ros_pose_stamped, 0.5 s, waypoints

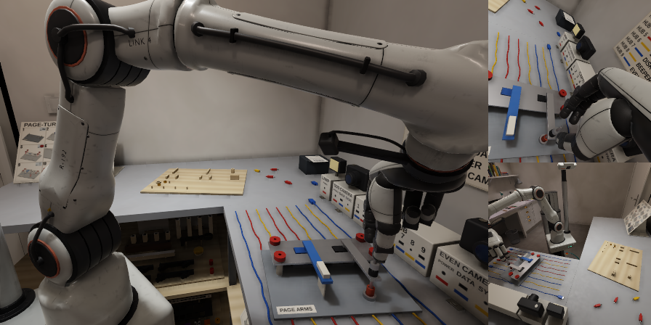R 407 -434 132, 7 3 -100, 95 32 7, 25, tips 21 43 177, 33 90 179, 9 90 178, -14 57 94, -31 55 85. Base. Camera -17 -500 380, 71 65 -27, 67 -74 0
pose: {position: {x: 0.4066, y: -0.4341, z: 0.1323}, orientation: {x: 0.584, y: 0.811, z: 0.031, w: 0.020}}
gripper: {position: 0.0247}
thumb: {thumb_x: 0.0213, thumb_y: 0.0435, thumb_z: 0.1769}
index: {index_x: 0.0333, index_y: 0.0895, index_z: 0.1785}
middle: {middle_x: 0.0091, middle_y: 0.0896, middle_z: 0.1777}
ring: {ring_x: -0.0138, ring_y: 0.0568, ring_z: 0.0938}
little: {little_x: -0.0306, little_y: 0.0552, little_z: 0.0848}
base: {forward: 0.0000, left: 0.0000, turn_left: 0.000}

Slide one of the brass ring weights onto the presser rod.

pose: {position: {x: 0.4071, y: -0.4340, z: 0.1709}, orientation: {x: 0.584, y: 0.811, z: 0.031, w: 0.018}}
gripper: {position: 0.0245}
thumb: {thumb_x: 0.0215, thumb_y: 0.0440, thumb_z: 0.1769}
middle: {middle_x: 0.0086, middle_y: 0.0900, middle_z: 0.1779}
ring: {ring_x: -0.0142, ring_y: 0.0569, ring_z: 0.0935}
little: {little_x: -0.0299, little_y: 0.0552, little_z: 0.0841}
base: {forward: -0.0001, left: 0.0001, turn_left: 0.000}
